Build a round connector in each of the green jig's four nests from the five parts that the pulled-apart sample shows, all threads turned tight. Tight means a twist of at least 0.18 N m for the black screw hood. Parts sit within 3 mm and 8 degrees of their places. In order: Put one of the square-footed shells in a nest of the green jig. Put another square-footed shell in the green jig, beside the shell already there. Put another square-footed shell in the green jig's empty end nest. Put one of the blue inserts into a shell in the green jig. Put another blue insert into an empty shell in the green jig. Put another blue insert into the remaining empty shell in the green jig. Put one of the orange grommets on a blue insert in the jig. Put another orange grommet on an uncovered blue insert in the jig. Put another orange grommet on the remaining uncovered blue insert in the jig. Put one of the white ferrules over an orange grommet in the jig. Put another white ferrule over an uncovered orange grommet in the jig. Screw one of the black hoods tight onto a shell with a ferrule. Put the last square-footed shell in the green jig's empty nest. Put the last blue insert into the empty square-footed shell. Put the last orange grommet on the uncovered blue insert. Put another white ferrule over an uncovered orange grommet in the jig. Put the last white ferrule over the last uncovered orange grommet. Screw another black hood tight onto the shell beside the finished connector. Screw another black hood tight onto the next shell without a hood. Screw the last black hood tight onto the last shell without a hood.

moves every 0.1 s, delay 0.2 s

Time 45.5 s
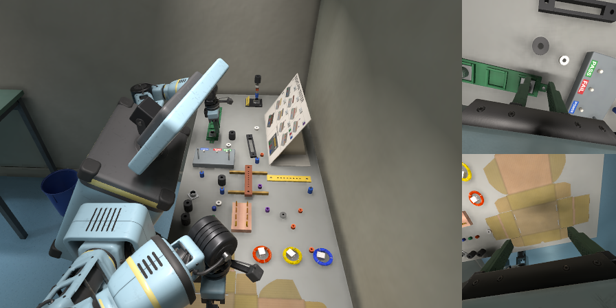C541 R489675334501600501495501400110e425631291 L484727564514599500496500400033e400680568

L536501465500505503500
L537499466500505502500
L536500466500505503500
L535500466500505503500
L535501466500505503500
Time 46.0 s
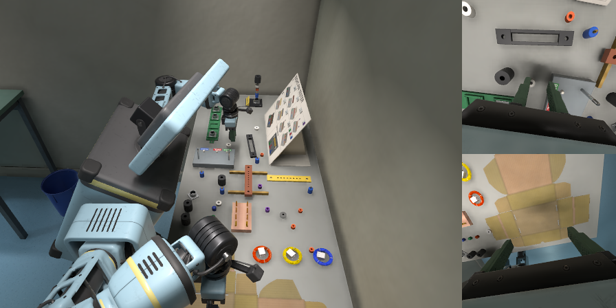C541 R489675334501600501495501400110e425631291 L504726545508600499486500401033e428673574

L534502467501505502500
L532504470501505502500
L527508475500504502500
L521512480500503502500
L513516488500502501500
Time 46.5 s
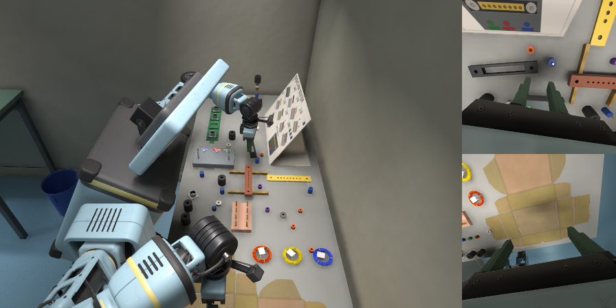C541 R489675334501600501495501400110e425631291 L524728526502600500476500403033e461668568

L506519494e511499495
L501518498500501500500e504501498
L500514500e502503499
L500508501
L500503500
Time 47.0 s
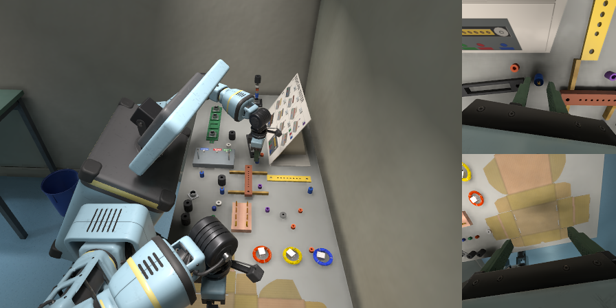C541 R489675334501600501495501400110e425631291 L529736521500600500474500403033e468668565

hold
L500500500
L500500500500500500482
hold
hold
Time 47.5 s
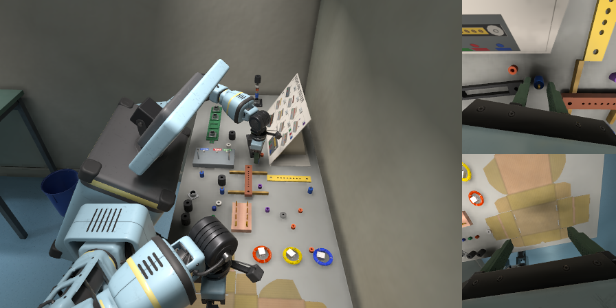C541 R489675334501600501495501400110e425631291 L529738521500600500474500404033e468669565

L500499500500500500495
L500498500
L500489501
L500479501
L498474505
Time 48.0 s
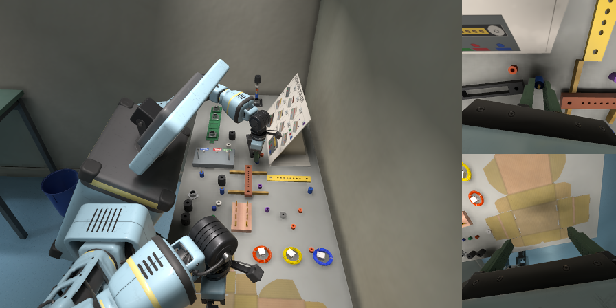C541 R489675334501600501495501400110e425631291 L529737521500600500474500404018e468669565

L496475510
L492479519
L487483527
L483489535
L481495541
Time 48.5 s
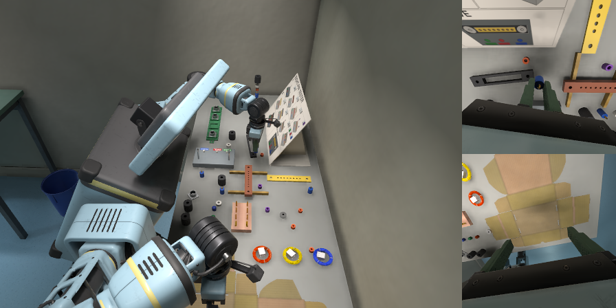C541 R489675334501600501495501400110e425631291 L527725527500600500473500404018e463667567

L480498545
L478500548
L477500549
L477500549
L478500549
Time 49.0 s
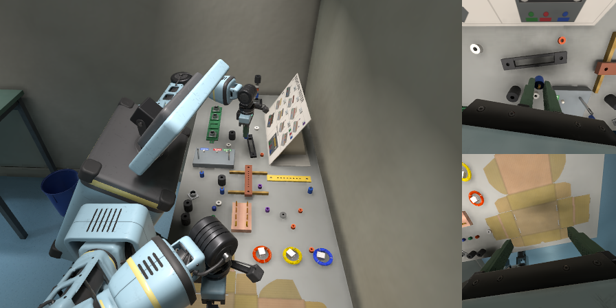C541 R489675334501600501495501400110e425631291 L515723551500600499474499404018e444670573

Re500500500 L478500548e472509501
L478500548501500500500e475510500
L478500549
L477500549
L478500549
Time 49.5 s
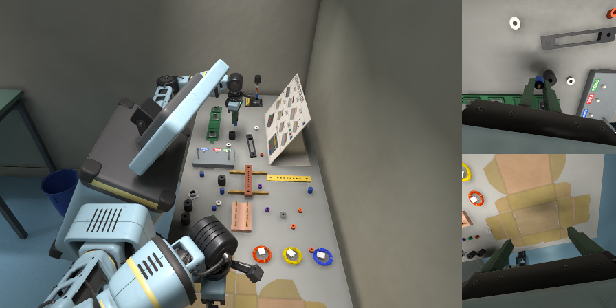C541 R489675334501600501495501400110e425631291 L503723577500600500473500404018e428674574

L478500549
L478500549e492504498
L478500549e496504499
L478500548
L478501547
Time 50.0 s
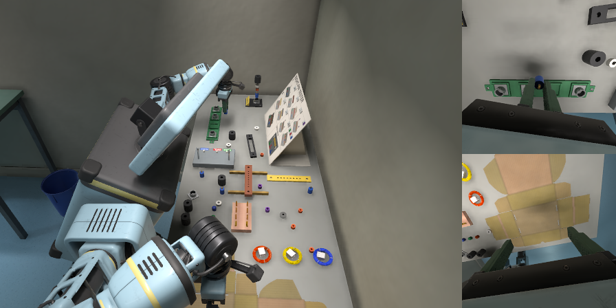C541 R489675334501600501495501400110e425631291 L491723604500600499473499404018e421675574

L480501545
L484505538
L487508530
L493510518
L497511509
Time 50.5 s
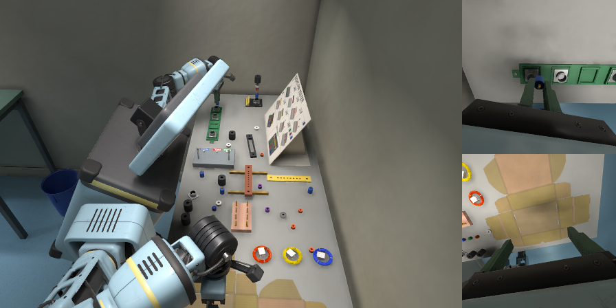C541 R489675334501600501495501400110e425631291 L480724627500600499474499404018e424674574

L499508503
hold
hold
hold
L501504499
L500508499
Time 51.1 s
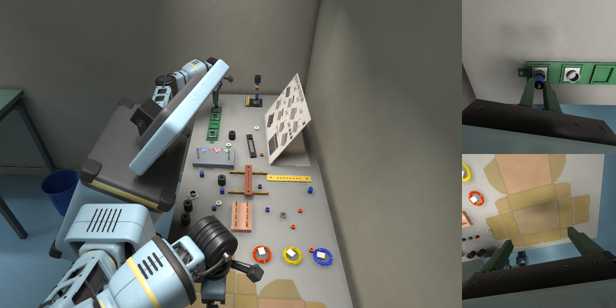C541 R489675334501600501495501400110e425631291 L478728631500600500473500404018e426674574

L500508499
L500506500
L500505500
L500505500
L500506500
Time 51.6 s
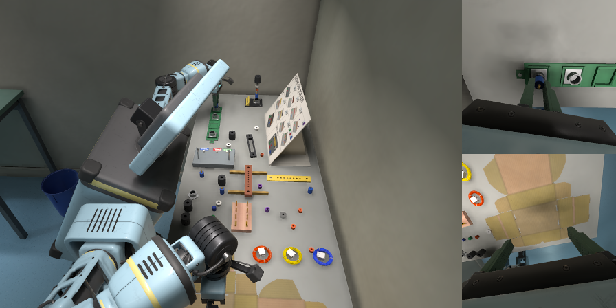C541 R489675334501600501495501400110e425631291 L478731630500600500474500404018e426674574

L500506500
L500506500
L500506500
hold
hold
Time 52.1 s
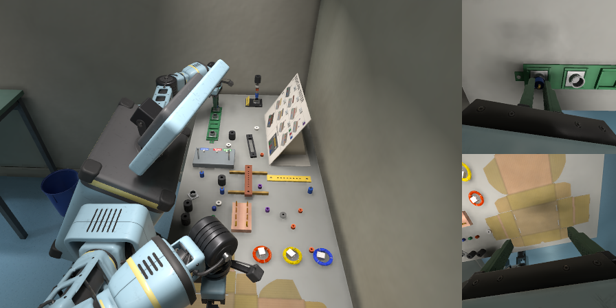C541 R489675334501600501495501400110e425631291 L478734630500600500474500404018e426674574

L500501500500500500513
hold
hold
hold
L500499500
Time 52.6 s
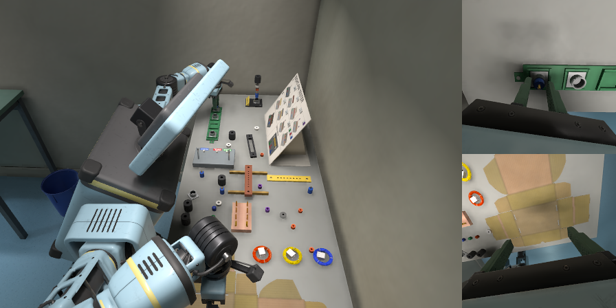C541 R489675334501600501495501400110e425631291 L478735631500600500474500404031e426674574

L500491500
L500483498500499501503
L502481490e493504498
L504485480
L505490466500499501500
L507494455
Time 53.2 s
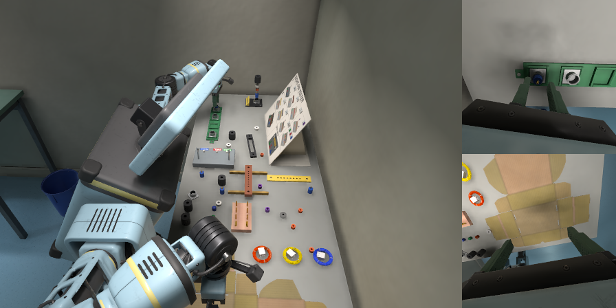C541 R489675334501600501495501400110e425631291 L478729629499600500474500403034e425675574

L509497449500499501500
L511499446500499502500e486504497
L513500446500499502500e495503499
L516501447500499502500e501501500
L517501448499498502500e506500501
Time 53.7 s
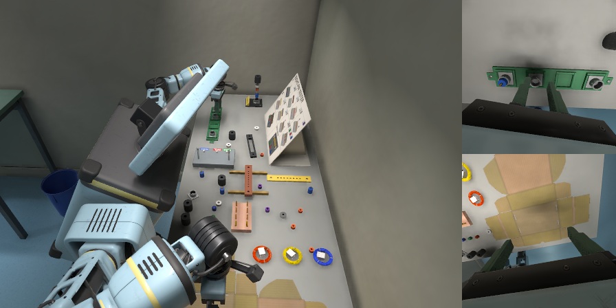C541 R489675334501600501495501400110e425631291 L483726602497600502476501403034e414677573

L519500448
L520500448499499501500
L521501449500499502500
L522501450500499502500
L522500449499499501500
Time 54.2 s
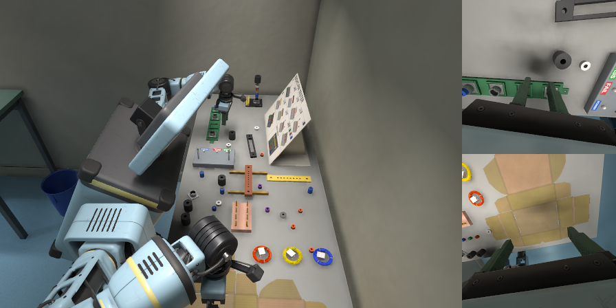C541 R489675334501600501495501400110e425631291 L492726577494600502478500402034e419676573

L520500450499499501500
L518500450500499502500
L516500448500499502500
L514500448500499501500
L509500449500499501500
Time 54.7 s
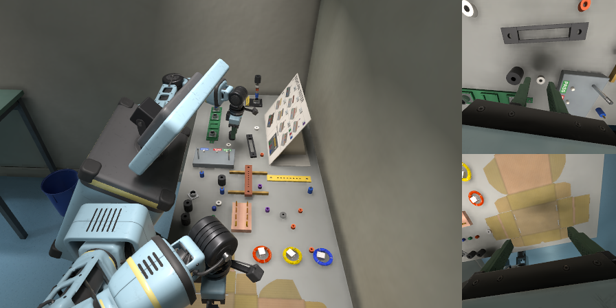C541 R489675334501600501495501400110e425631291 L503726550491600502480501402034e436671574

L505500450499499501500e534493493
L500500451499498501500e533492491
L496499450500498501500e533492490
L490500449500499502500e533493488
L487500449500499502500e533493485
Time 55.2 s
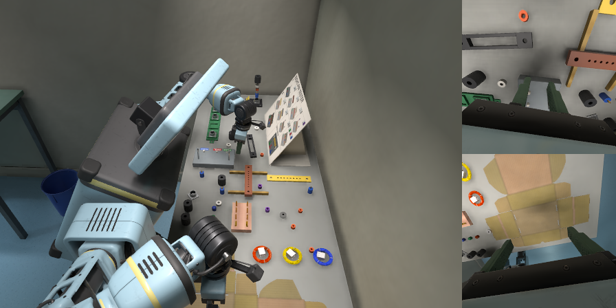C541 R489675334501600500495501400110e425631291 L508726522489599502483500402034e455668570

L482500450e533494483
L479500451499499502500e533494481
L477501452499499502500
L477503455500499502500
L478507461
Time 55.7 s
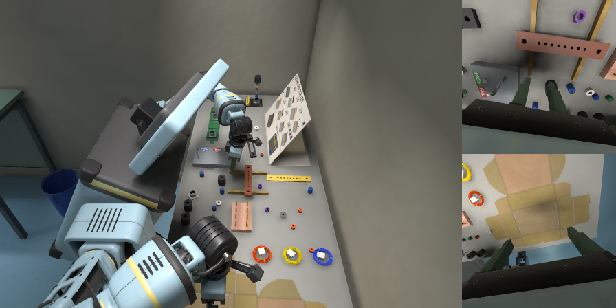C541 R489675334501600501495501400110e425631291 L500726494485599503484500401034e474664561

L482510468499499501500
L488515479499499501500
L494519489e511505489
L498519496e505506496
L500515499
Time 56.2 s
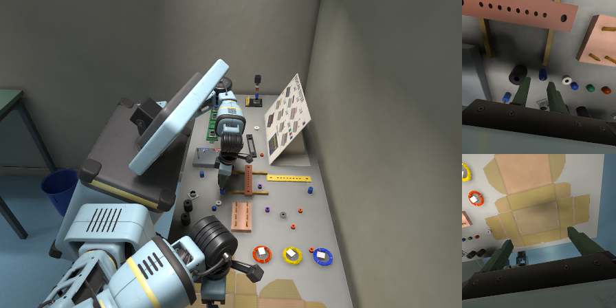C541 R489675334501600501495501400110e425631291 L490731475483599503486500401034e489665549

L500509500
hold
hold
hold
L501500500500499500500
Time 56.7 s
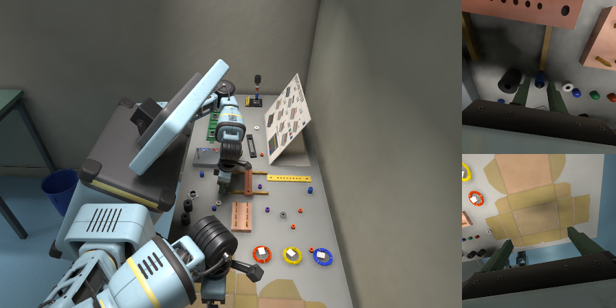C541 R489675334501600501495501400110e425631291 L489737474483599502486500401034e491668548

L501501499500499500481
hold
hold
hold
L500498500
L500489500500500500496
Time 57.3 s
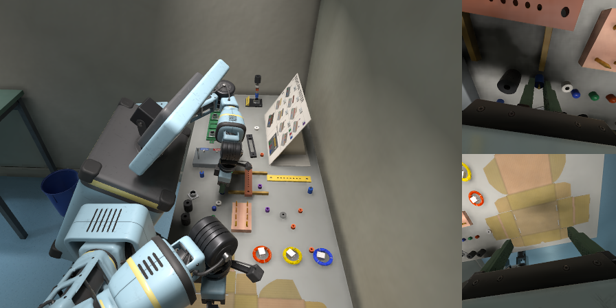C541 R489675334501600501495501400110e425631291 L489738474483599502487500401018e491668548

L501480501
L503476505
L506476510
L510479519
L515483528
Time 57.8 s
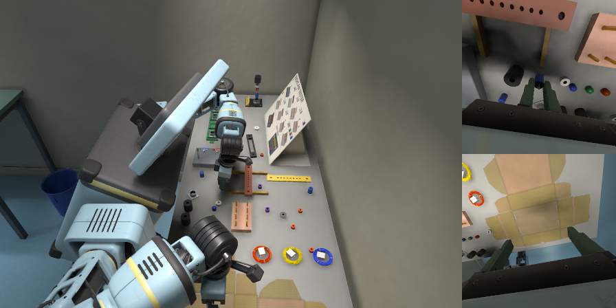C541 R489675334501600501495501400110e425631291 L490730475483599502487500401018e489665549

L519489536e472497521
L522494541501500500500
L523497546
L522499549
L519500551
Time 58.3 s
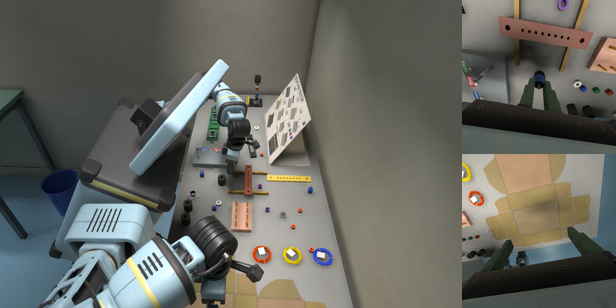C541 R489675334501600501495501400110e425631291 L498722491483598502487499401018e476662560

L515500552
L511500552
L507500551
L502500551
L497500552
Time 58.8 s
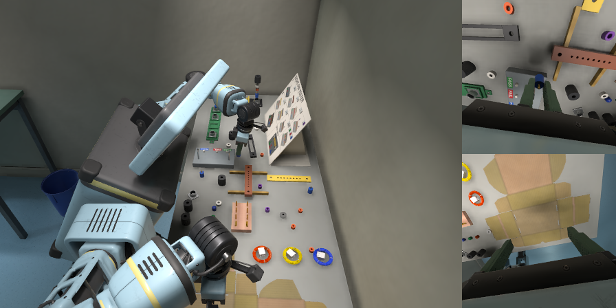C541 R489675334501600501495501400110e425631291 L508722521483598502487500401018e457667570

L492500553
L489500553
L485500552
L483500552
Re501500500 L480500551e470509502
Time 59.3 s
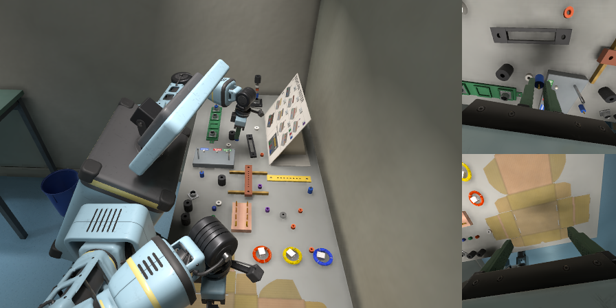C541 R489675334501600501495501400110e425631291 L505722547483598502487500401018e443670573

L479500550
L479500550
L477500550
L477500550
L478500550
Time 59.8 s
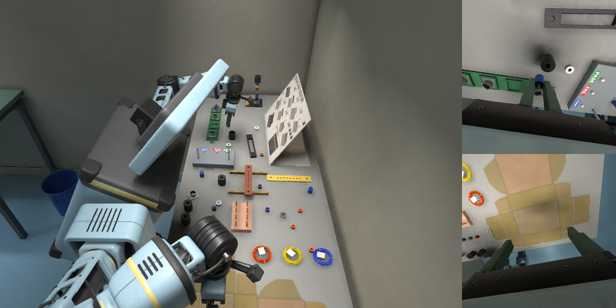C541 R489675334501600501495501400110e425631291 L493722577483598502487499401018e425675574

L479501549e489505498
L480502546
L483505539
L487508531
L492510520
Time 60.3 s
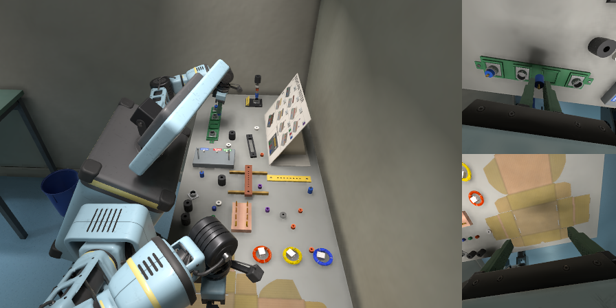C541 R489675334501600501495501400110e425631291 L482723601483599501487499401018e420676574

L496511510
L499508503
hold
hold
hold
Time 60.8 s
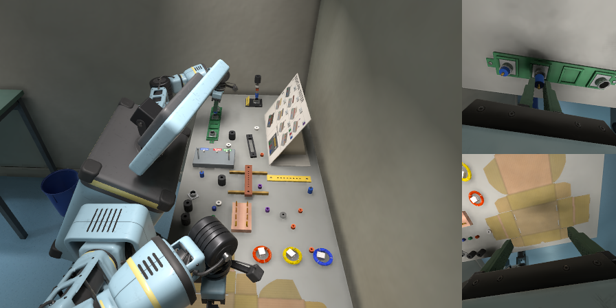C541 R489675334501600501495501400110e425631291 L478728611483598502487500401018e419676574

L498501500
L497503500500501500500
L498504499
L499503499
L500503500
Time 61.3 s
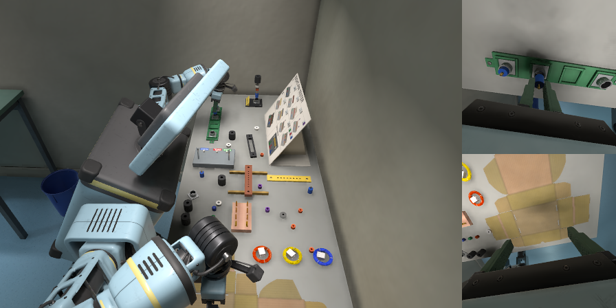C541 R489675334501600501495501400110e425631291 L477728611483599502486500401018e419676573

L500505500
L500506500
L500506500
L500505500
L500506500
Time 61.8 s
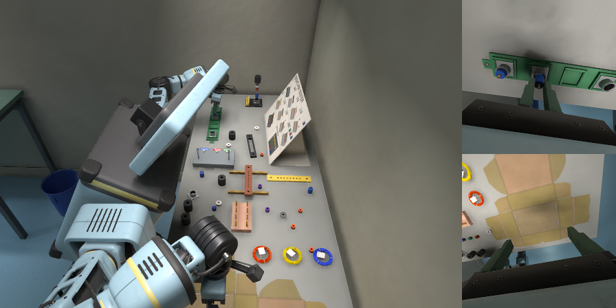C541 R489675334501600501495501400110e425631291 L477731611483599502486500401018e418676573

L500506500
L500506500
hold
hold
hold
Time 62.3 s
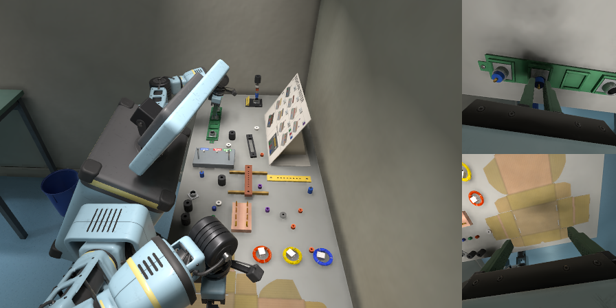C541 R489675334501600501495501400110e425631291 L477734611483598502486500401018e418676573

L500500500500500500513
hold
hold
hold
L501495500e500505499
L501486500e498503499
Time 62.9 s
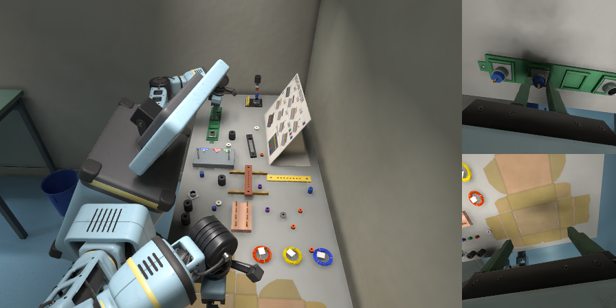C541 R489675334501600501495501400110e425631291 L477734611483598502486500401031e418676573

L503483494500500499503
L507486485
L515490474
L521494463500500499500
L525497456
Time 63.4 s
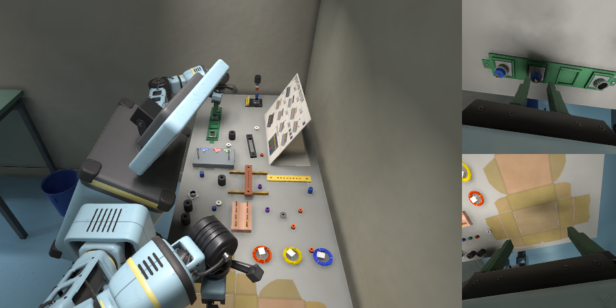C541 R489675334501600501495501400110e425631291 L478728608484599503486500401034e418676573

L525499453499500499500e511500501
L525500452499500498500e512501501
L525500452
L524500452499500498500
L524500452
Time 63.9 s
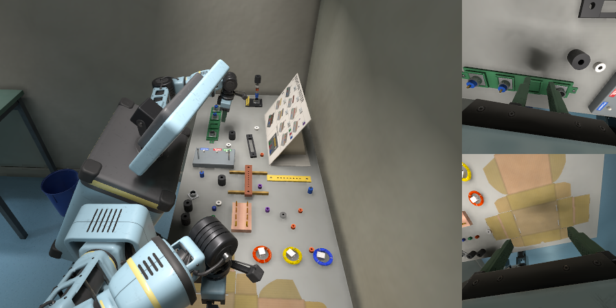C541 R489675334501600501495501400110e425631291 L491726585486599503486501401034e423676574

L523500453499500499500
L523500453499500498500
L523500452
L524500452
L524500452499500499500
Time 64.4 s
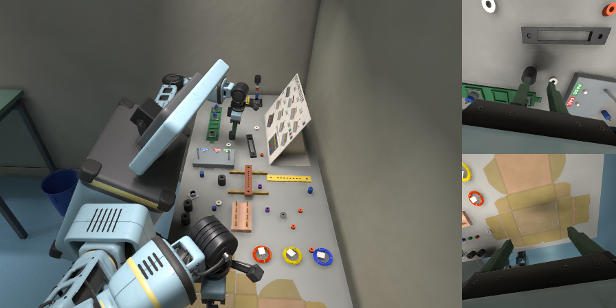C541 R489675334501600501495501400110e425631291 L504726559489599502486501401034e435672574

L525500453499500498500
Re500500500 L525500454499500498500e539489489
L526500454500500498500e541487486
L528500456500500498500
L530501456499500498500
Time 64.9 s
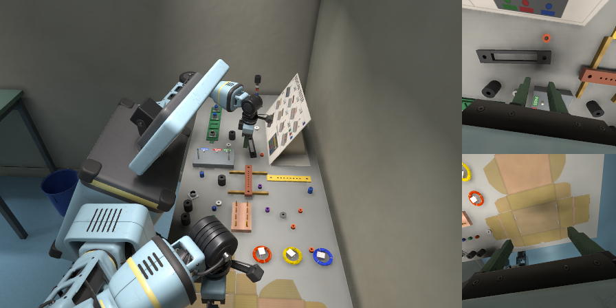C541 R489675334501600500495501400110e425631291 L518726533491600501486500401034e456668570

L532500458
L534500459
L536500461500500498500e540493470
L537500462e537494467
L539499464499500498500e535497465
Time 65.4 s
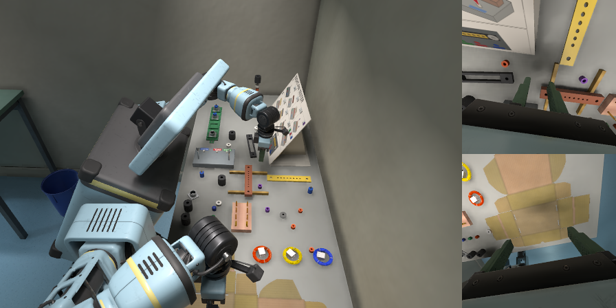C541 R489675334501600500495501400110e425631291 L534726509493600501486500401034e479664557

L541500466499500498500e533500463
L543500468e531502460
Re499497501 L544500470500500498500e529502457
L544501471500500497500e526503455
L544502472e524507451
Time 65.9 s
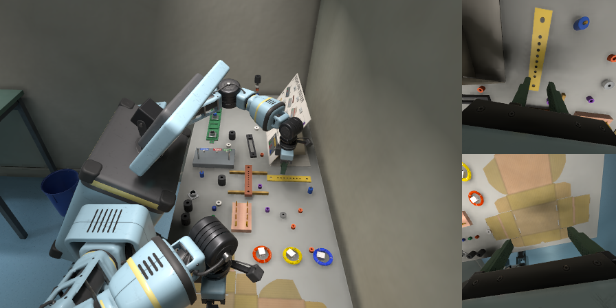C541 R489675334501600501495501400110e425632291 L556726490496600500487500401034e499663537

L539507476e520511451
L534509481500500498500e514509456
L525514487e508511466
L514519494
L506521498
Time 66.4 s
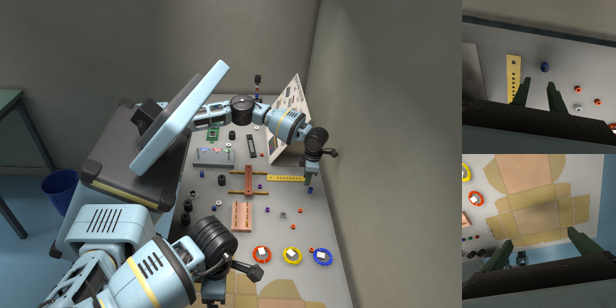C541 R489675334501600501495501400110e425630292 L579729475499600500487500401034e511667508

L503517500
L501512501
L500506501
hold
hold
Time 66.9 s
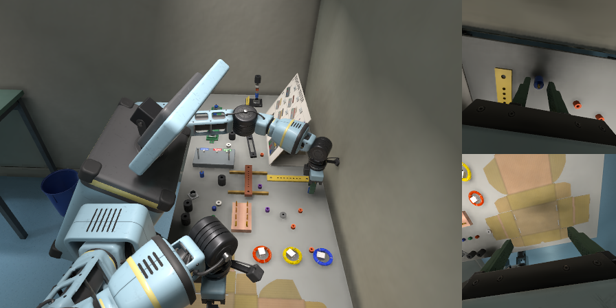C541 R489675334501600501495501400110e425631292 L582738474499600500487500401034e512672504

L500500500500500499481
hold
hold
hold
L500498500
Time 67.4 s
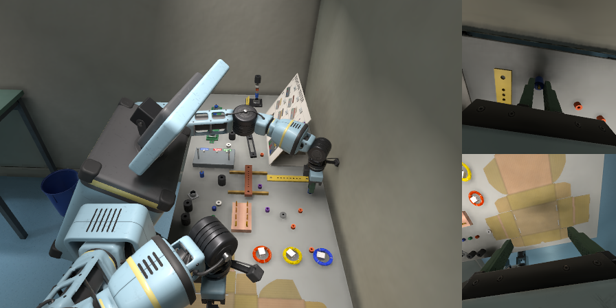C541 R489675334501600501495501400110e425631292 L582738474500600500487500401018e512672505

L500489500500500500496
L499479501
L495474503
L491474506
L484479511e492483527
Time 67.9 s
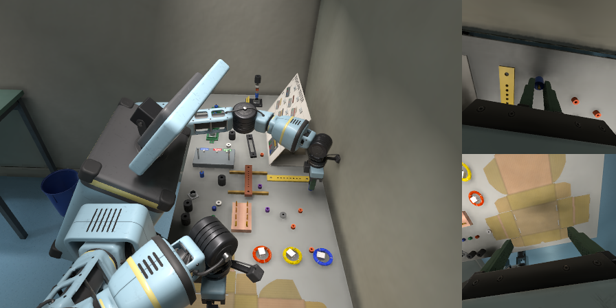C541 R489675334501600501495501400110e425631292 L581731474501600500487500401018e511669507

L476484515
L468490521
L462493526
L458497529
L456499530e471494547
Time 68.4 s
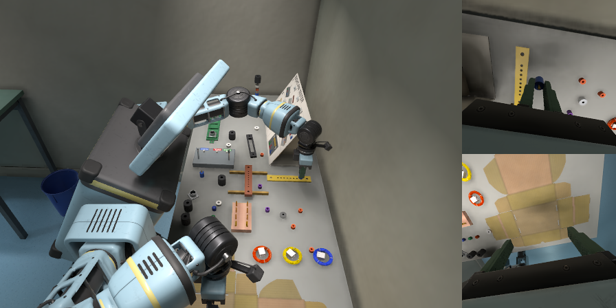C541 R489675334501600501495501400110e425631292 L567723484501600500487501401018e504662528

L455501531
L455501532
L456501533
L457500534
L458500535
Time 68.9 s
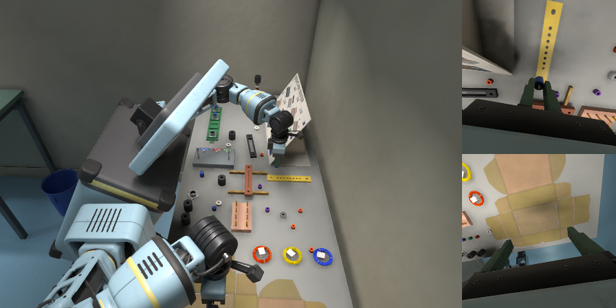C541 R489675334501600501495501400110e425631291 L545723499501600500487500401018e490661548

L459500535e455503529
L459500536
L460500536
L461500538
L462500539
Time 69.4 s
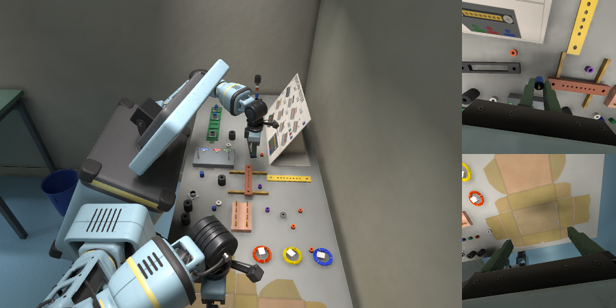C541 R489675334501600501495501400110e425631291 L523723518501600500487500401018e466664566

L463500539
L463500539
L464500540
L465500541
L465500541e452518495
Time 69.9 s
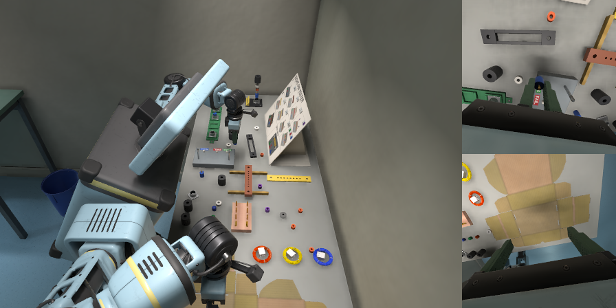C541 R489675334501600501495501400110e425631291 L502723539501600500487500401018e436672574

L466500541
L468501541
L469502539
L474505533e470510490
L480508527
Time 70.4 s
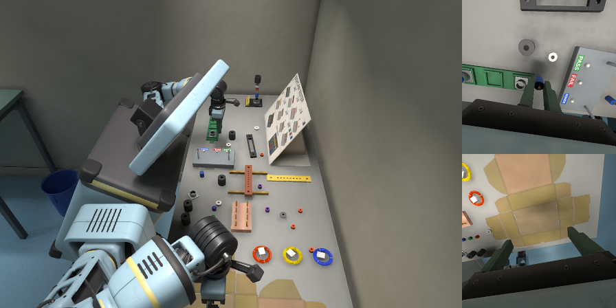C541 R489675334501600501495501400110e425631292 L482723563501600500487500401018e406681570

L488511517
L494512508
L498508502
hold
hold
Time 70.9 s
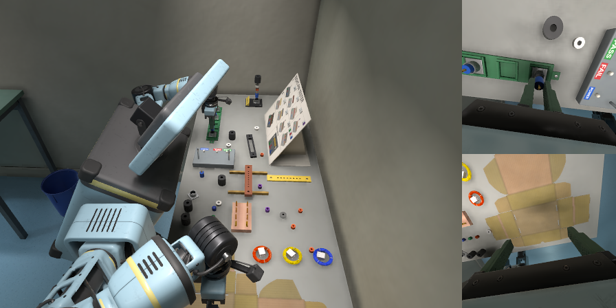C541 R489675334501600501495501400110e425631292 L475728572500600500487500401018e399683568

hold
L501504500
L501507499500501500500
L500507499
L500506500
L500506500
